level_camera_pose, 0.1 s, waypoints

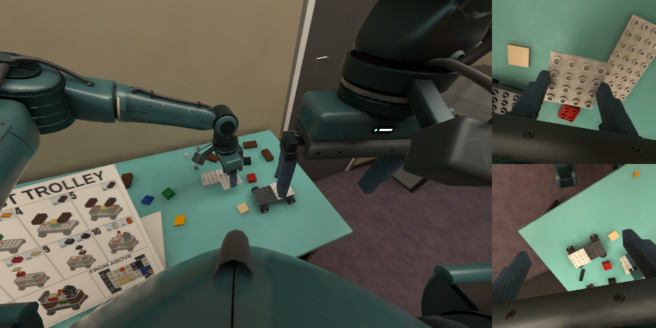R 110 182 137, 0 100 0, -100 0 -5, 110. L -55 420 352, 0 100 0, -44 0 90, 57. Base. Head -3 46. Camera 501, 0 72 70, 100 0 0
R527546284500600500400500495110 L486605338500600500456500590057 B500500500 E500500

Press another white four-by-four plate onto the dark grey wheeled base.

R528546284 L508604330501600500464500593047 E503500
